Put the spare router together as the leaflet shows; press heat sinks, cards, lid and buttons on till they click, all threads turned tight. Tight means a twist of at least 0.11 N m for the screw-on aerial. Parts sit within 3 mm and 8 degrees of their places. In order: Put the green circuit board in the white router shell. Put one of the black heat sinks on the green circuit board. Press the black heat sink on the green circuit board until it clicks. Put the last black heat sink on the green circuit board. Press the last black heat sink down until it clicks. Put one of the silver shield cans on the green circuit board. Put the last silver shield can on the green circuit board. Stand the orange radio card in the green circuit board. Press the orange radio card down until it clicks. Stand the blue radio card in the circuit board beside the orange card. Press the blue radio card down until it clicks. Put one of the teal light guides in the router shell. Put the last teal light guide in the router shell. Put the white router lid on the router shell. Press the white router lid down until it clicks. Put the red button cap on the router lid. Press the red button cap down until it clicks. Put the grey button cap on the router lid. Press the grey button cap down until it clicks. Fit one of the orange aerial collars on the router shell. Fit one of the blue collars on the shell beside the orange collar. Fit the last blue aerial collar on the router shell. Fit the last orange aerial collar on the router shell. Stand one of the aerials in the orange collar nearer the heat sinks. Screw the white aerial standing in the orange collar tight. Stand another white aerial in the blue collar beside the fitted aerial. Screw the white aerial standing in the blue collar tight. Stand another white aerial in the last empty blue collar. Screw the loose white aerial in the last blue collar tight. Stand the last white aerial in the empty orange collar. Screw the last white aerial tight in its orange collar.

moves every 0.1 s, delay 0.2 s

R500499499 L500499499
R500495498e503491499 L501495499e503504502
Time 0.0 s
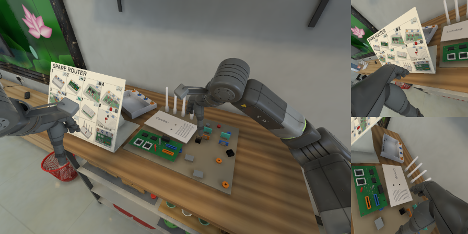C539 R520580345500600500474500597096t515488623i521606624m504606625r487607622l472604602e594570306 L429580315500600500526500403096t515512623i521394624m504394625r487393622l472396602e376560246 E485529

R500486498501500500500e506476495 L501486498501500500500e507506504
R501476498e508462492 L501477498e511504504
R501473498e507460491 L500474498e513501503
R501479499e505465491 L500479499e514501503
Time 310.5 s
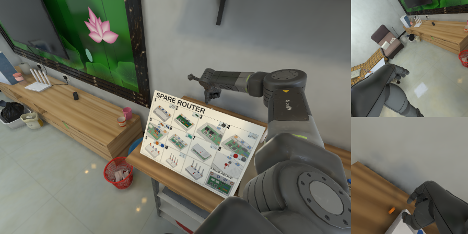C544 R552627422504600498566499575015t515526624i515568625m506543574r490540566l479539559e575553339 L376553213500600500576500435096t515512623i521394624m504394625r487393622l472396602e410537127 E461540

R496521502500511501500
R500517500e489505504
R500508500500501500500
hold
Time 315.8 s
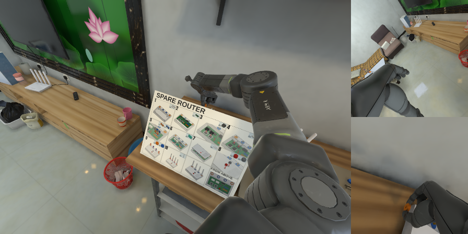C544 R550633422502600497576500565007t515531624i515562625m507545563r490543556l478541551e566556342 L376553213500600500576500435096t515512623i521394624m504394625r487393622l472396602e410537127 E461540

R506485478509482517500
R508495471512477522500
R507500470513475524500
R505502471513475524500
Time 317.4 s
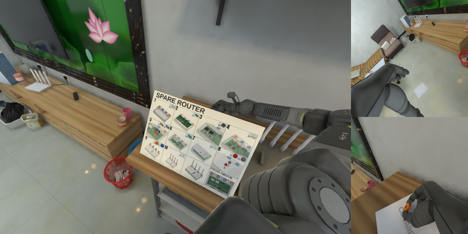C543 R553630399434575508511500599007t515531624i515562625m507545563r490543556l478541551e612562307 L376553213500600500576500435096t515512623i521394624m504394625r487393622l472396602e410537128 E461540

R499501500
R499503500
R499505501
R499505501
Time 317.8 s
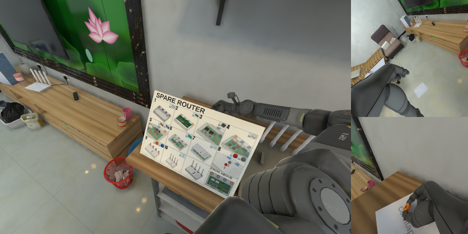C543 R553631399435575507511500599007t515531624i515562625m507545563r490543556l478541551e611562307 L376553213500600500576500435096t515512623i521394624m504394625r487393622l472396602e410537128 E461540

R499504500
R500503500
R501502500
R501502500
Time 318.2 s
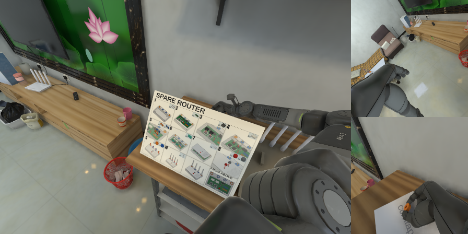C543 R553632399434575507511500599007t516531624i515562625m507545563r490543556l478541551e611563308 L376553213500600500576500435096t515512623i521394624m504394625r487393622l472396602e410537128 E461540

R501502500
R499500501
hold
hold
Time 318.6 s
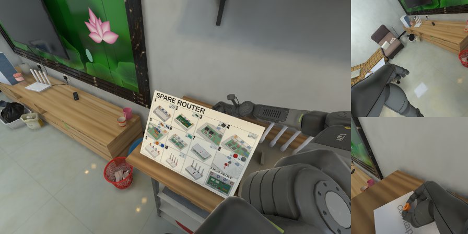C543 R553632399435575507511500599007t517531624i515562625m507545563r490543556l478541551e611563308 L376553213500600500576500435096t515512623i521394624m504394625r487393622l472396602e410537128 E461540

R499500500
hold
hold
Rt499506499i501495499
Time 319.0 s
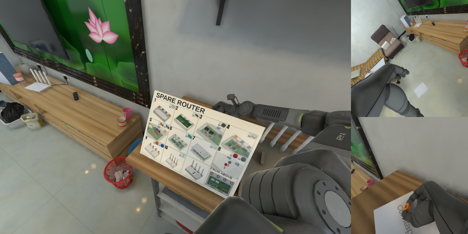C543 R553632399435575507511500599007t516531624i515562625m507545563r490543556l478541551e611563308 L376553213500600500576500435096t515512623i521394624m504394625r487393622l472396602e410537128 E461540

Rt500501500i500499500
Rt500499500i500501500
Rt500498500i500501500
Rt500498500i500502500
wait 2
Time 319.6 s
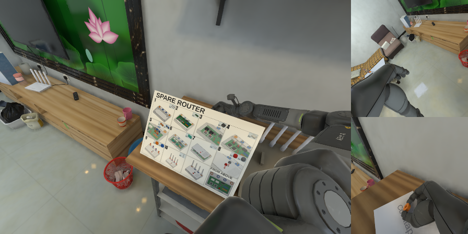C543 R553632399435575507511500599009t517530624i515563625m507545563r490543556l478541551e611563308 L376553213500600500576500435096t515512623i521394624m504394625r487393622l472396602e410537128 E461540

hold
Rt499499500
Rt499498500i499502500
hold
hold
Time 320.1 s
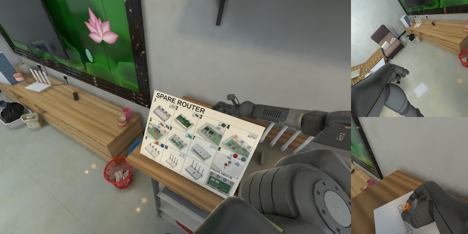C543 R553632399435575507511500599011t517529624i515564625m507545563r490543556l478541551e611563308 L376553213500600500576500435096t515512623i521394624m504394625r487393622l472396602e410537128 E461540

hold
R499492501501497496500
R499485501502493492500e501492501
R497484502505486487500m500499503r500498502l500499502e500492501
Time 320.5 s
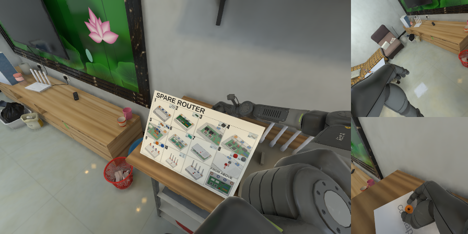C543 R553632399436576507510499600012t516528624i515565625m507545563r490543556l478541551e611562308 L376553213500600500576500435096t515512623i521394624m504394625r487393622l472396602e410537128 E461540

R497490502507481482500m500500504r500499504l501497503
R497494502508478479500t499500500m500497506r500497505l500498505
R497496501508477478500m500499507r500499506
R497496501508477478500l500500502
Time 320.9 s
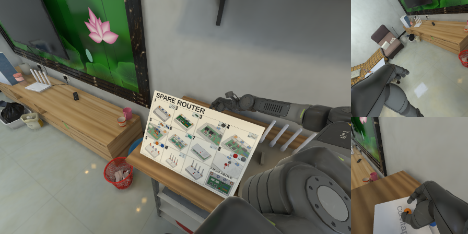C543 R553628399456590500482491598012t516527624i515566625m507542568r490540560l478539555e610560309 L376553213500600500576500435096t515512623i521394624m504394625r487393622l472396602e410537128 E461540

R497496501509477478500m500501504r500500504l501500502
R497496501509477478500
R497497500508477478500m499501502r500500502l501500502
R497497500508478478500l500500502
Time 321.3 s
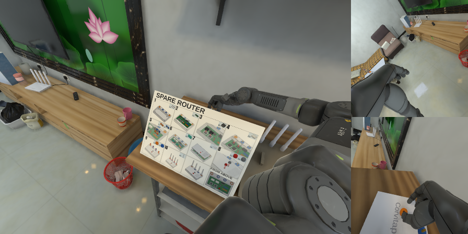C543 R554627400484599502450490586012t515527624i515566625m507543573r490540565l479539558e609559312 L376553213500600500576500435096t515512623i521394624m504394625r487393622l472396602e410537128 E461540

R497498499508478479500
R498498499507482483500m500500501
R498498500504487488500
R498499500502493493500
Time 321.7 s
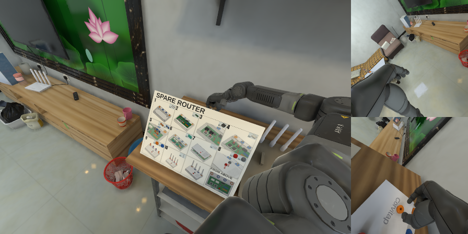C543 R554626400508599512427498568013t515527624i515566625m506543574r490540566l479539559e607558315 L376553213500600500576500435096t515512623i521394624m504394625r487393622l472396602e410537127 E461540

hold
R499500500
hold
hold
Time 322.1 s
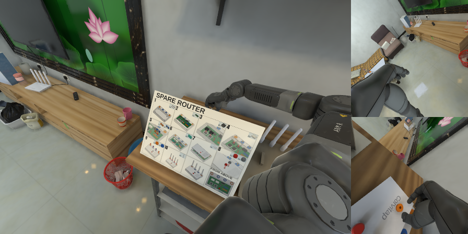C543 R554626400511599513424500565013t515527624i515567625m506543574r490540566l479539559e606558315 L376553213500600500576500435096t515512623i521394624m504394625r487393622l472396602e410537127 E461540

Rt500499500i500502501
Rt499491501i499512502
Rt499477502i499525502
Rt500467499i500532498
Rt501470497i501526496
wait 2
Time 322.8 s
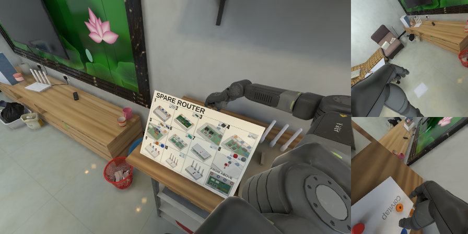C543 R554626400511599513424500565060t515496625i515598626m506543574r490540566l479539559e606558315 L376553213500600500576500435096t515512623i521394624m504394625r487393622l472396602e410537127 E461540

hold
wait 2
Rt500509501i500496501
Rt500515502i500491502
Rt500515499i500489501
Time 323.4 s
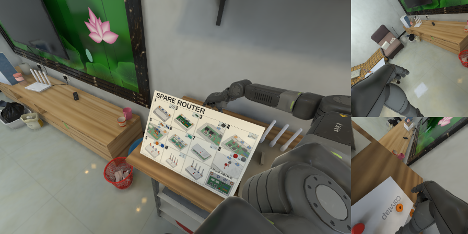C543 R554626400511599513424500565069t515490623i515604624m506543574r490540566l479539559e606558315 L376553213500600500576500435096t515512623i521394624m504394625r487393622l472396602e410537127 E461540

Rt500512493i500487496
Rt500512485i500489492
Rt500510485i500489486
Rt501509489i501489486
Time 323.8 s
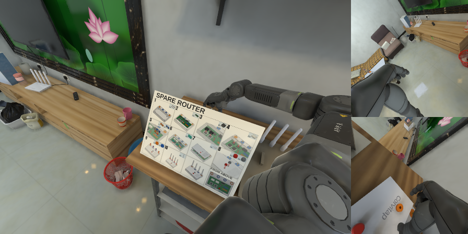C543 R554626400511599513424500565040t516510617i515587621m506543574r490540566l479539559e606558315 L376553213500600500576500435096t515512623i521394624m504394625r487393622l472396602e410537127 E461540

Ri501489491
Ri501492496
Rt500505499i500497499
Rt499501500i500499499
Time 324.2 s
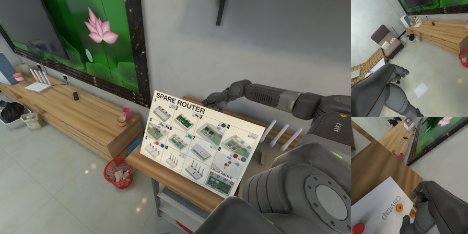C543 R554626400511599513424500565026t517518607i516574608m506543574r490540566l479539559e606558315 L376553213500600500576500435096t515512623i521394624m504394625r487393622l472396602e410537127 E461540

Rt500503500i501497499m500500498r500500498l500500499
Rt500501500i500498500m500501500r499500500l501500500
Rt500499500i500499500m500501500
Rt501500500m500500501r500500501l500500501
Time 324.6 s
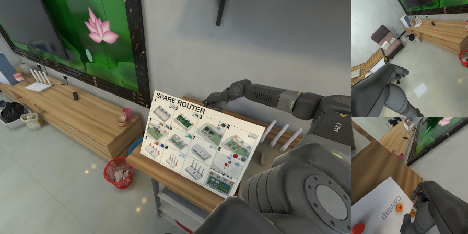C543 R554626400511599513424500565020t516522606i517570607m506544574r490540565l479539559e606558315 L376553213500600500576500435096t515512623i521394624m504394625r487393622l472396602e410537127 E461540

Rt500501500i500499500
R499502501t500504499i500496499m500499498r500500499l500500499
R499510501t500501500i500501500m500499500l501500499
R499517500m500500501r500500501l501500500
R499516500r500500501l500500501
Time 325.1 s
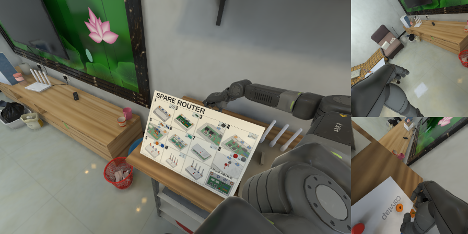C543 R554627400511599513424500565018t516523606i517569607m506543573r490540565l478539559e606557316 L376553213500600500576500435096t515512623i521394624m504394625r487393622l472396602e410537127 E461540

R499511501
hold
R499502500
Ri500499500
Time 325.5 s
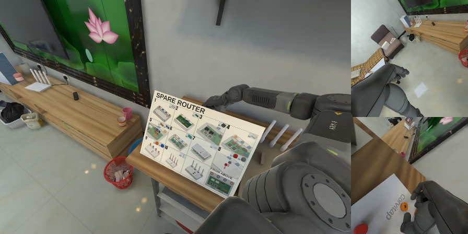C543 R554633400511599513424500565020t517523606i517571607m506544575r490540566l478539560e605557317 L376553213500600500576500435096t515512623i521394624m504394625r487393622l472396602e410537127 E461540

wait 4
R498499501
hold
hold
hold
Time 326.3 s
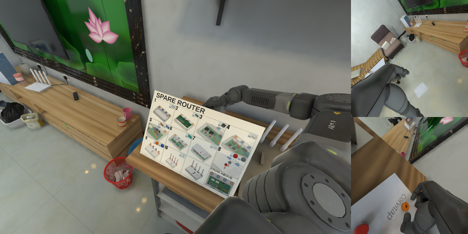C543 R554633400511599513424500565019t517523606i517570607m506544575r490540566l478539560e605557317 L376553213500600500576500435096t515512623i521394624m504394625r487393622l472396602e410537127 E461540

R499506500
R499511500
R499512500
R499508501
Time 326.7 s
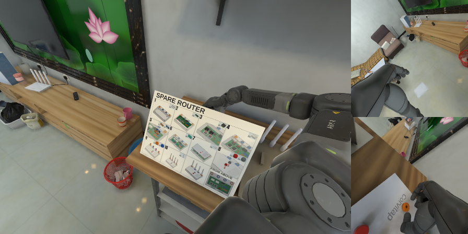C543 R554635400511599513424500565019t517523606i517570607m506544575r490540566l478539560e604557318 L376553213500600500576500435096t515512623i521394624m504394625r487393622l472396602e410537127 E461540

R499504500
hold
Ri500501501
hold
hold
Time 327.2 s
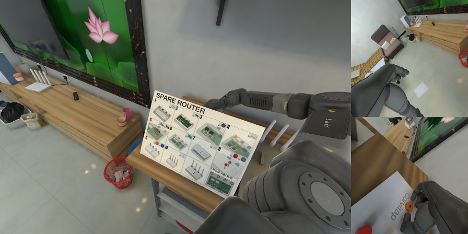C543 R554637400511599513424500565019t517523606i517571607m506544575r490540566l478539560e604557319 L376553213500600500576500435096t515512623i521394624m504394625r487393622l472396602e410537128 E461540

Rt501505500i501496501
hold
Ri500495501
Rt500502500i500495500
Ri500495500
Rt500502500i501495500
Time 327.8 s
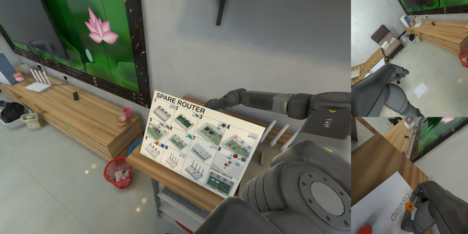C543 R554636400511599513424500565013t517527606i517567608m506544575r490540566l478539560e604557319 L376553213500600500576500435096t515512623i521394624m504394625r487393622l472396602e410537127 E461540

Rt500503500i500495501
Rt500500499i500500501
Rt500501499i500498499m500500499r500500499l501500499
Rt501504498i501496498m500500497r500500497l501500497
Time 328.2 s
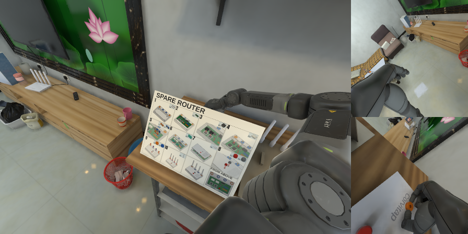C543 R554636400511599513424500565009t517529607i518563608m506543575r490540566l478539560e604557319 L376553213500600500576500435096t515512623i521394624m504394625r487393622l472396602e410537128 E461540

Rt501505498i501495497
Rm500500497r500500497l501500497
Rt500505498i501494498m500500497r500500497l501501497
Rm500500497
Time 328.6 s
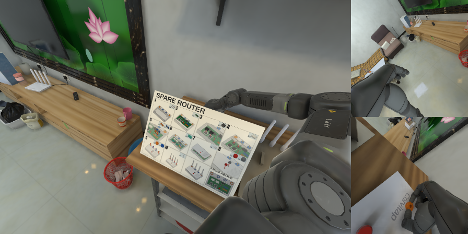C543 R554637400511599513424500565008t518530606i518562607m506544571r490540563l479539557e604557318 L376553213500600500576500435096t515512623i521394624m504394625r487393622l472396602e410537127 E461540

Rm500500497r500500497l500500498
Rm500500497r500501497l500500498
hold
R499500502m500500497r500501498l500501498
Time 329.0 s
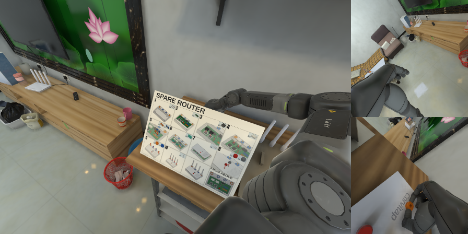C543 R554637400511599513424500565008t518530606i518563607m506544568r490540559l479539554e604557319 L376553213500600500576500435096t515512623i521394624m504394625r487393622l472396602e410537128 E461540

R502494506
R505488514m500500497r500501498
R511488528t500504498i501494498m500501498l500501499
R516494538t500502499i500496499r499501499
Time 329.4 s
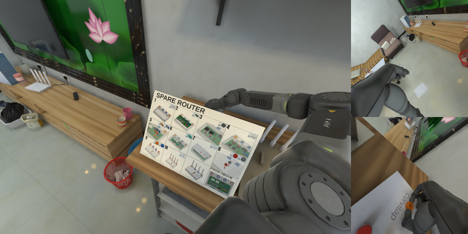C543 R555636401511599513424500565008t518530606i518563607m506544565r490541558l479540552e603557319 L376553213500600500576500435096t515512623i521394624m504394625r487393622l472396602e410537128 E461540

R516500536t500501499i500497499m500501501r499501501l500501501
R511501526t500502499i501496499m500500502
R505501514i501495498
R501500505t500501499i501497499l501499501
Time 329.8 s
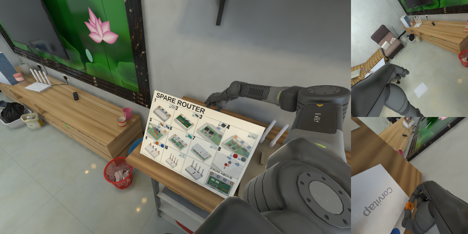C544 R560634413511599513424500565008t518530607i518563608m506545564r490542557l478541552e596556326 L376553213500600500576500435096t515512623i521394624m504394625r487393622l472396602e410537127 E461540

Rm500500501r500499501
hold
Rm500500501
hold
